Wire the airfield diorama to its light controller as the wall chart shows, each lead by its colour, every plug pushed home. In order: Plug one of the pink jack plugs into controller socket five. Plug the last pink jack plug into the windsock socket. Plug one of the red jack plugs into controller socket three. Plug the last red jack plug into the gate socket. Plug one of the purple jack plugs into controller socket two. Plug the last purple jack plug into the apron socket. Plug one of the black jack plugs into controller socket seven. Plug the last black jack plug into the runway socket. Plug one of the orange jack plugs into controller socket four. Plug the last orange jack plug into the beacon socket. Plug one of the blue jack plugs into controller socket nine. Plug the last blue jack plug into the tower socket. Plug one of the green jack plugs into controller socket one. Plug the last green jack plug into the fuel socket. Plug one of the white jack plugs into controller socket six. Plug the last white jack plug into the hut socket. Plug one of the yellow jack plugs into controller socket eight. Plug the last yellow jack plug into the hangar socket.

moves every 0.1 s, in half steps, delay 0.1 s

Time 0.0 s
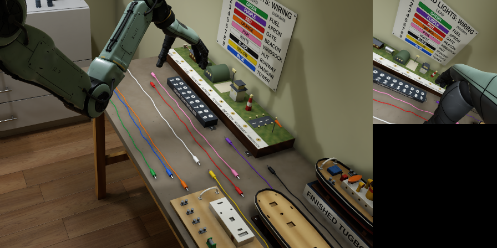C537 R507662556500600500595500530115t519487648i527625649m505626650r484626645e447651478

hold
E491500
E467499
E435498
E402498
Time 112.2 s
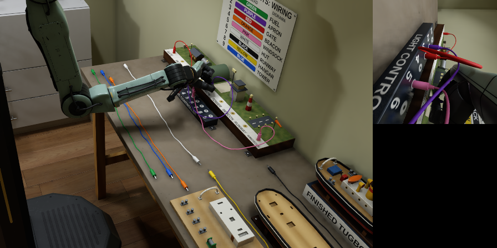C537 R544711602582554519483491598000t519543629i525566632m508554576r487552568e425695535

R496516497498500510500
R500516498
R502518500
R504518501
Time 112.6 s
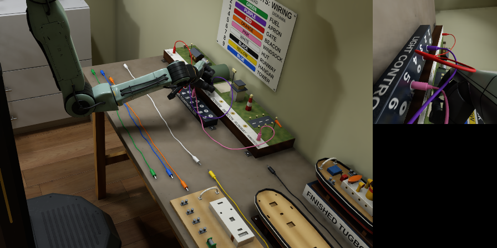C537 R544712602578559519483491598000t519543628i524566632m508554576r487552568e428695535

R502520502
R500522502
R498522502
R496524501
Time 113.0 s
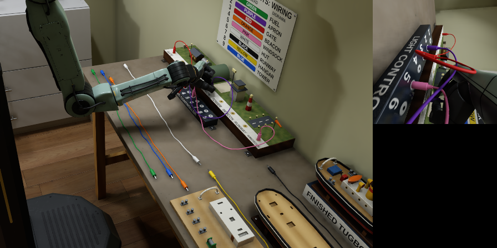C537 R544712602579559519484491598000t518543628i524566632m508554576r487552568e428695535

hold
hold
hold
R498510500i504481488
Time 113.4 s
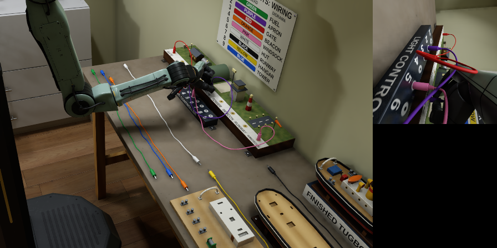C537 R544712602579559519484491598000t518543628i524566632m508554576r487552568e427695535

R498502500t506513494i503487492m500499503r500499502
R498498500t505502498i501499496m500499507r500499506
R498496500t504495501i499508499m499499512r500496509
R500492502496500499500t503493501i497510499m499500511r500497508
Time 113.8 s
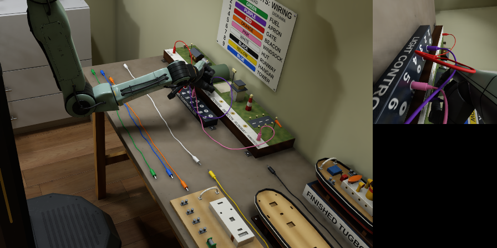C537 R544712602578560518483491598000t520543628i528567632m508553579r487551570e428695535

R506486503492500499500i498510500r500499506
R508484501492500499500i498504500m500500503
R508484501494500499500t500499500i499500500
R504490501496500499500t499500499r500500501
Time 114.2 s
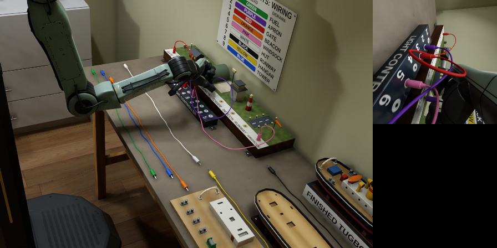C537 R545709603578560516483496599009t523537629i524577630m508553589r487549579e429694536

hold
Rt500501500
hold
Ri500498500
R500502500t500504500i501495500
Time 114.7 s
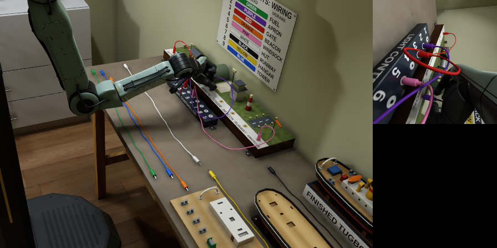C537 R545708603579560515483498599008t522537629i524576631m508552590r487549580e430694537

R500502500498502502500
Ri501495500
Ri500495500
Rt500502500i500495500
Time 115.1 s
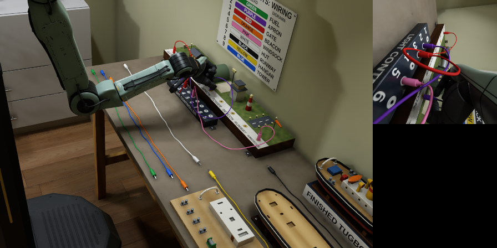C537 R545708603578561514484498599002t522541629i525570631m508552590r487549580e431694537

Rt500503500i500495500
Rt500504500i501495500
R500502500t500502498i500497498m500500499
R500506500t501507496i501493495m500500497r500500497
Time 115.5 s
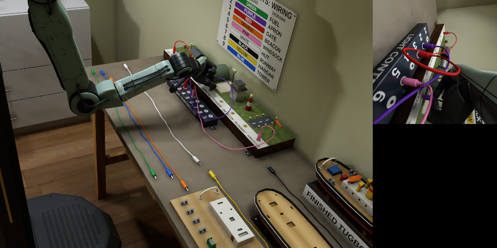C537 R545708603578561514484498599000t522542629i525566632m508552589r487549580e431694537

R498510500t502512493i502489492m500500496r500500496
R496512497t502515493i503486492m500500496
R496514497t503516493i503485492m500500496r500500497
R498518498t503517491i503484491m500500496r500500497
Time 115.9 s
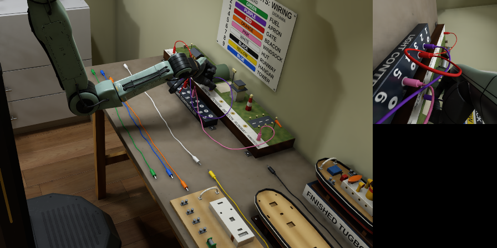C537 R545709602579560514484498599000t521544628i525565630m508552585r487549576e430694537

R501520496t504517491m500500496r500500497
R503522496m500500496r500500497
R504522499i503483490m500500496r500501497
R502522500
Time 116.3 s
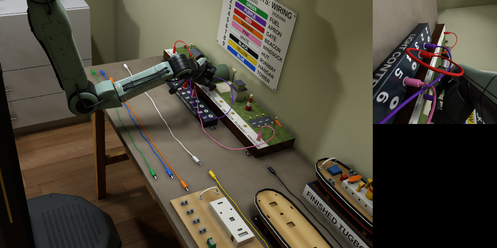C537 R545710602579560514484498599000t521544628i526565630m508553579r487549572e430694537

R500518502m500501497r500501497
R496518501
R494518501
R496518499i503484491m500501499r500501498
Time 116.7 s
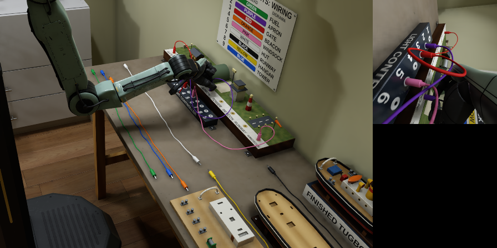C537 R545710603579560514484498599000t520544628i525565629m508553577r487550569e430694537

R496518497
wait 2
R496514497t504515492i502486492m500499501r500501501
R496508497t503506497i500496497m500499506r500499505
R494504497t502495500i498507500m500501508r500498510
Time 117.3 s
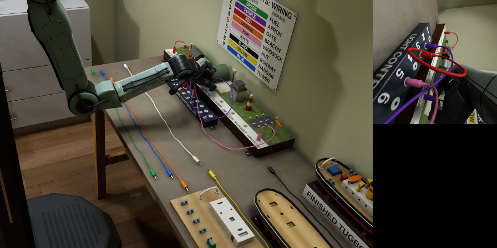C537 R545710603579560514484498599000t520544628i526566630m508554577r487551568e430694537

R488496496t502492501i498511501m500499511r500499508
R481484495t502491501i498512501m500498506r500499507
R477468494500500502500i499507501m500499505r500499504
R475446490498502512500t500498500i500502500
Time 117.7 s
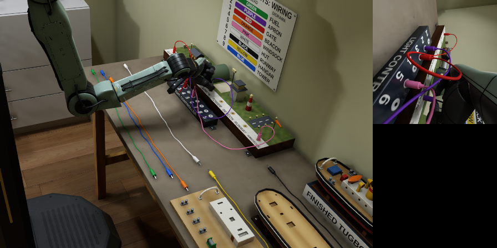C537 R543708602578561514484498599008t522537628i524576631m508552587r487549577e428694536

R482424485497504520500i500499500
R499408471498510524500m500500501
R515402458498518526500
R530408440498524526500
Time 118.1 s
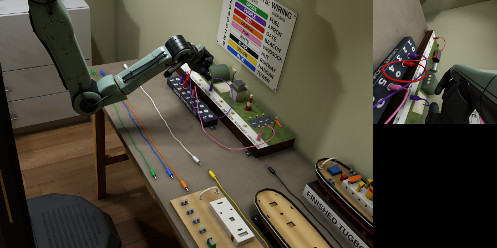C537 R539693598571570510488498599011t522535628i523577631m508553589r487548580e435693538

R542420428498526524500
R552436417500530522500
R558450410502532523500
R558462406502532523500
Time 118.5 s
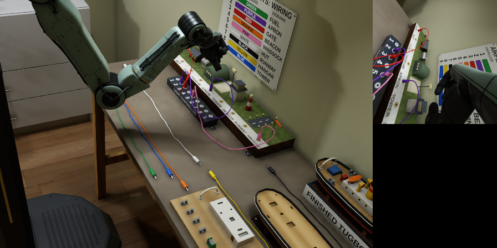C537 R546676582558582497508498600010t522535628i523577631m508552589r487548580e454686539

R559472404503532521500
R559480402505532519500
R559488402507532519500
R559498400507532519500
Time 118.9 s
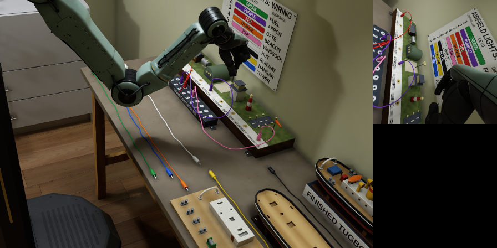C537 R559670560541590488532497595010t522535628i523577631m508552589r487548580e469677533

R559506402507532517500
R559516402510530516500
R557528404510530514500
R554540406510530514500
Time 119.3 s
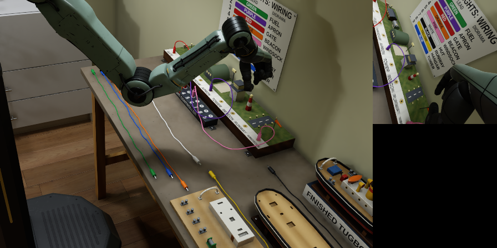C537 R571672538524596487554498584010t522535628i523577631m508552589r487548580e478669523

R552552409512528512500
R550564417511526510500
R547574423509524508500
R542584428509522506500
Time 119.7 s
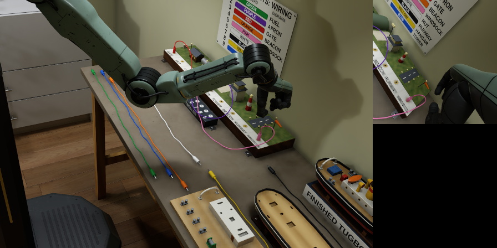C537 R582683518510599492571498570010t522535628i523577631m508552589r487548580e482663513

R537590435509518506500
R529588446508516503500
R523580459504512501500
R517566470502508498500
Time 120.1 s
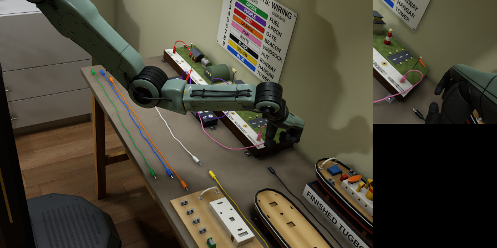C537 R590702503503600499581498559010t522535628i523577631m508552589r487548580e485658506

R513552480502508498500
R508536487
R505524493500502498500
hold
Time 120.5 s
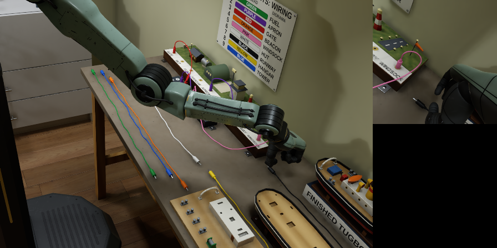C537 R593714498502600502584497554010t522535628i523577631m508552589r487548580e487654503

hold
R500500502
hold
hold
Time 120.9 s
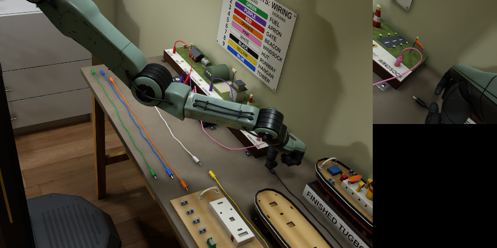C537 R593715497503600502584497554010t522535628i523577631m508552589r487548580e488654503

hold
R497512504500504500500i500499500
R495526507500508500500t500503499i500497499m500500498r500500498
R492538509500508500500t501500500i500499500m499500500r500501500
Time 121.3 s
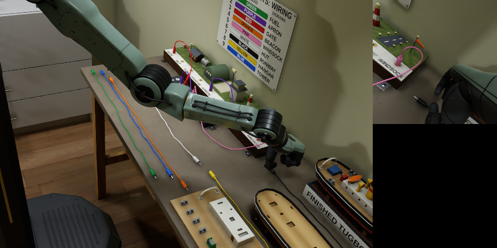C537 R593717498503600502585497552010t522535628i523577631m508552589r487548580e487655503

R492540509500508500500t500501500m500500501r500500501
R495538505500506500500r500500501
R498532502
R500520502
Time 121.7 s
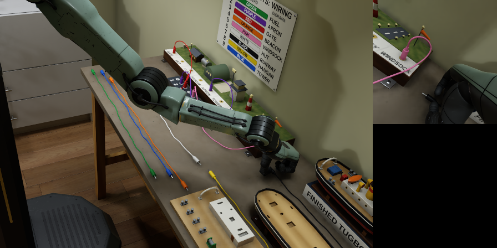C537 R592726499502600502588497548008t522537628i523576631m508552590r487548580e485658505

R500510502
R498506500
hold
Rt500499501
Ri500501501
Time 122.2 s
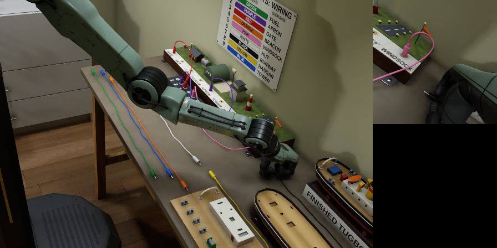C537 R592727500503600502588497548008t522537628i524576630m508552590r487548580e485658505

Rt500501501i500499501
Rt500504501i501496501
hold
Rt500503500i501495500
Rt500502500i500495500
Rt500502500i500495500
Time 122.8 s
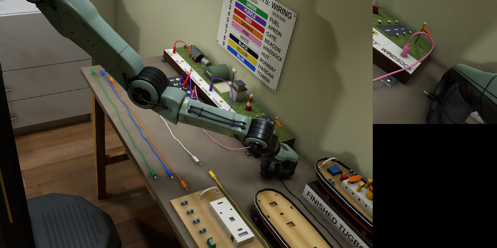C537 R592727499503600502588497548002t523541629i525571630m508552590r487548580e485658505

Rt500502500i500496500
Rt500501499i500498499m500500499
Rt501508496i502492496m500500497r500500497
Rt502514492i503487492m500499496r500500496
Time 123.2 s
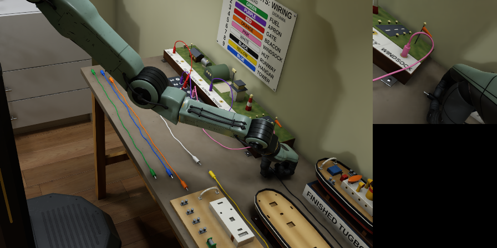C537 R592727499503600502588497548000t522541629i524568630m508552590r487548580e485658505

Rt502516492i503486492m500500496
R500498502t502517492i502485492m500500496r500500496
R500492502t502516493m500500496
R500480500i503484491m500500496r500500497
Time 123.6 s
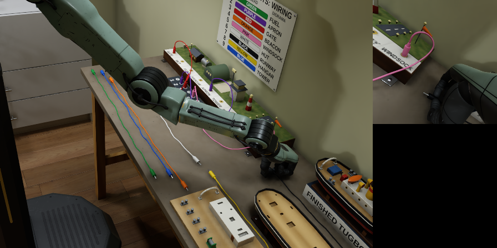C537 R592727500503600502588497548000t522544627i525567630m508552584r487548575e485658505

R498468502m500500496r500501497
R491448505498500498500
R482434509496500497500m500500496r500501497
R473432516494498497500
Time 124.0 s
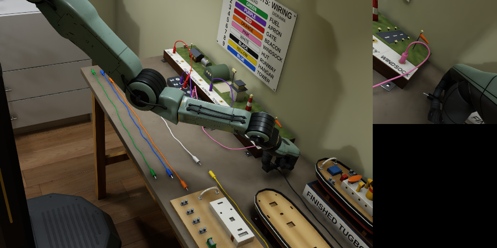C537 R591720500504600501588496548000t521544627i525567630m508552580r487549571e482661506

R468436519492496497500m500501497r500501497
R464438520492496497500
R458438523490496496500
R451438528490494496500m500501499r499501499
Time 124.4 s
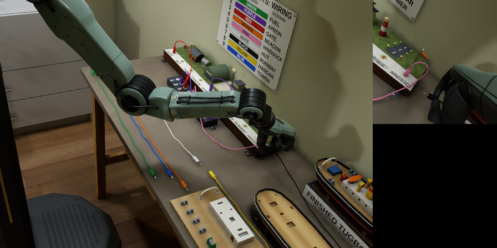C537 R584705503508600496587496549000t521544627i525567630m508553576r487550568e476669510

R444436531490494496500
R437436536490494496500
R430438541490496496500
R421438546493496495500
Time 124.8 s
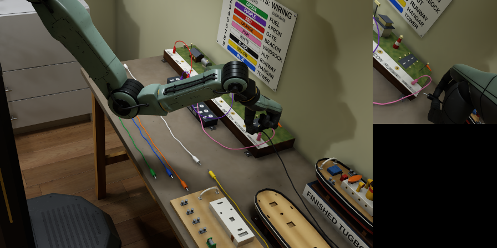C537 R570689511513598487584495553000t521544627i525567630m508554576r486551567e466678516

R415438549491496494500
R408440552491496494500
R408444556491496494500
R409448558491498494500
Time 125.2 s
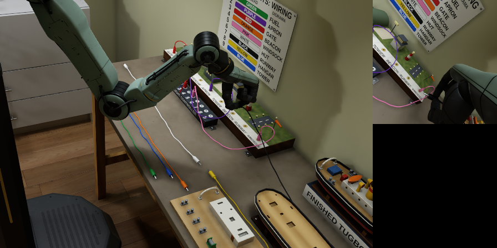C537 R551675522521596481583493556000t521544627i525567630m508554576r486551567e458684522

R413450560491500492500
R419454561489502492500
R426456565488504490500
R440458567486506489500t504515493
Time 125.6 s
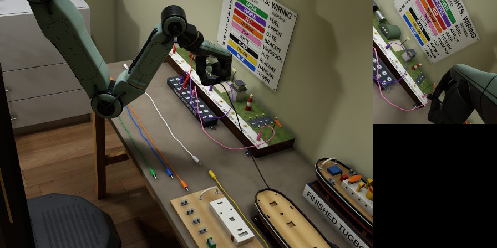C537 R535665533527593474582492556000t521544627i525567630m508554576r486551567e453687528

R459466564484510489500
R471470562482510489500
R472472560481510491500
R468474556483512493500
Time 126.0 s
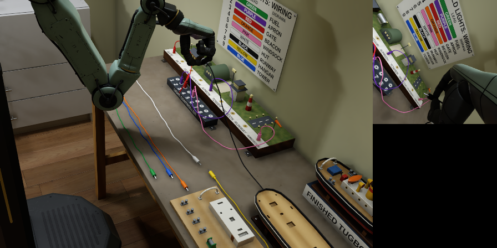C537 R524656548534585459585490551000t522544627i525567630m508554576r486551567e449687544

R467476553483512493500
R459476552483510491500
R447478548483510491500
R440478545483510493500
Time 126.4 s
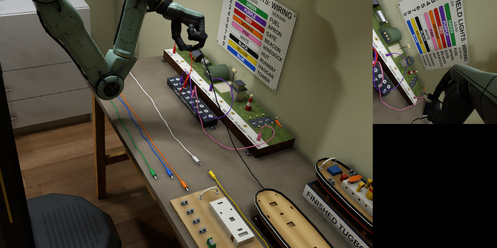C537 R517651558535578448589490545000t522544627i525567630m508554576r486551567e446686554

R436478544485510493500
R430480543485508493500
R422480540487506494500
R417480535487504494500
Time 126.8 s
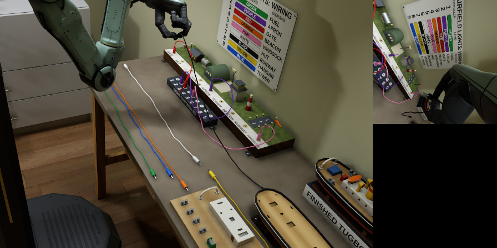C537 R502646567536569437591490540000t522544627i525567630m508554576r486551567e436686564

R415480535489502492500
R414480532491500492500
R412478530491498494500
R419482523488498496500i504484489
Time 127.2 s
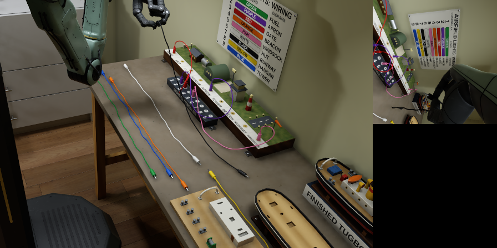C537 R481640576541560431590486541000t522544627i525567630m508554576r486551567e420686572

R445490511484496499500
R473498502482494501500
R492500497
hold
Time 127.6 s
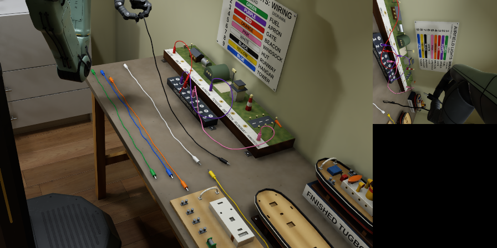C537 R470638578545552427588489546000t522544627i525567630m508554576r486551567e414687572

hold
hold
hold
R546516481492498499500
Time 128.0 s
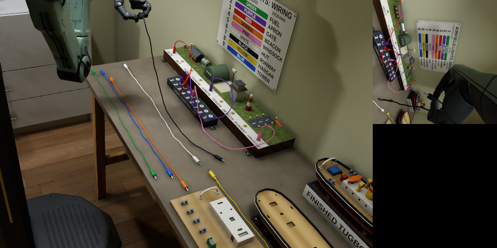C537 R470638577544552427588490546000t522544627i525567630m508554576r486551567e415687572

R591532463484496497500
R605536453484494497500
R603534454488490498500
R594536457492486499500
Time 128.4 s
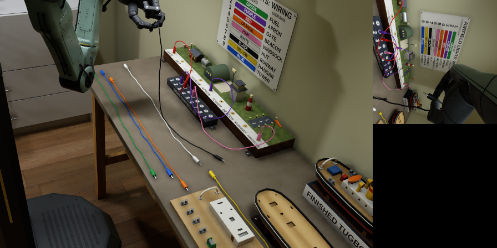C537 R486643571546544423587493548000t522544627i525567630m508554576r486551567e420691561

R586538456494484497500
R583538455497482495500
R573540453499480496500
R562546454499478496500
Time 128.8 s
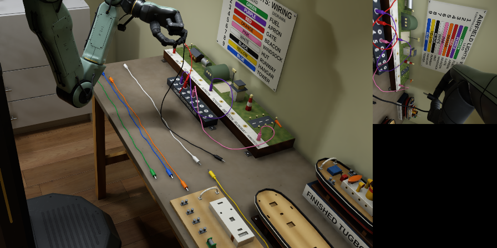C537 R507651561553540426582495557000t522544627i525567630m508554576r486551567e421695545

R552548454501476496500
R539558460500472498500
R528570464502470498500t504514494
R525580482505472497500
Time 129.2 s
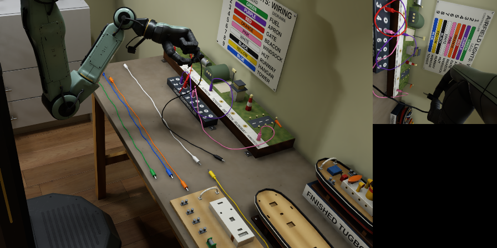C537 R519662552566539435571495570000t522544628i525567630m508554576r486551567e411697530

R528586515505476497500
R535584546504482499500
R545572572504486501500
R547556583502488500500
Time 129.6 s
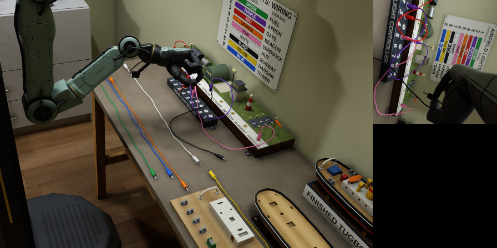C537 R528682556576540449558492581000t523543628i525567630m508554576r486551567e401696525

R542546578502492502500
R532538562504494503500
R523530544504494501500
R515522529
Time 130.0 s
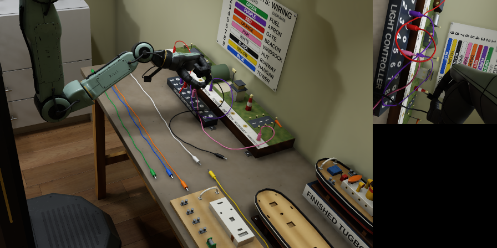C537 R536692572578542454554492584000t523543628i525567630m508554576r486551567e409697529

R508518513
R503512505
R502504500500498500500
R500500500
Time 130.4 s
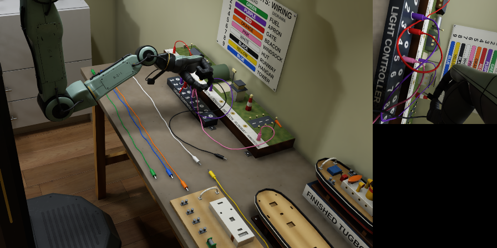C537 R538695575579542455553491584000t523543628i525567630m508554576r486551567e410697530

hold
hold
hold
hold
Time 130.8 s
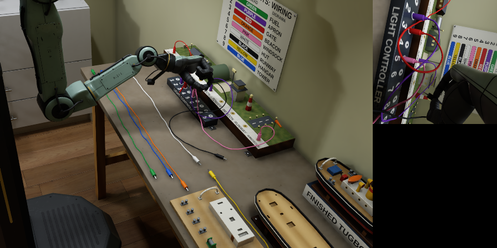C537 R538695575579542455553491585000t523543628i525567630m508554576r486551567e409697530

hold
R500512500
R500524500
R500536500502498500500
